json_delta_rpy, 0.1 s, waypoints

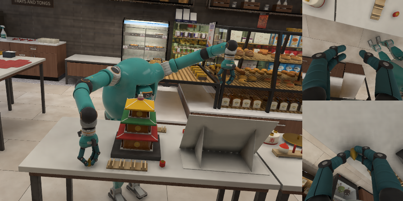R 536 -607 21, 0 0 -100, -18 98 0, 7, tips 0 -13 145, 12 12 147, -12 11 147. L 537 350 313, 0 0 -100, -49 -87 0, 32, tips 0 25 145, 12 -24 146, -12 -24 146. Base. Camera 1456 -1035 678, -73 61 -32, 62 78 8

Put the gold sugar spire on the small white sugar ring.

{"right": {"position": {"x": -0.1, "y": 0.1, "z": 3.3}, "rotation": {"roll": -0.1, "pitch": -0.2, "yaw": 0.1}, "grip": 0.00, "thumb": {"thumb_x": 0.0, "thumb_y": 8.4, "thumb_z": -2.9}, "index": {"index_x": 0.0, "index_y": -5.9, "index_z": -2.2}, "middle": {"middle_x": 0.0, "middle_y": -5.7, "middle_z": -2.2}}, "left": {"position": {"x": 0.3, "y": 0.1, "z": 0.0}, "rotation": {"roll": 0.2, "pitch": 0.0, "yaw": 0.2}, "grip": 0.24, "thumb": {"thumb_x": 0.0, "thumb_y": -0.6, "thumb_z": -0.1}, "index": {"index_x": 0.0, "index_y": -0.1, "index_z": -0.1}, "middle": {"middle_x": 0.0, "middle_y": 0.5, "middle_z": -0.1}}, "base": {"forward": -0.4, "left": 0.1, "turn_left": 0.0}}
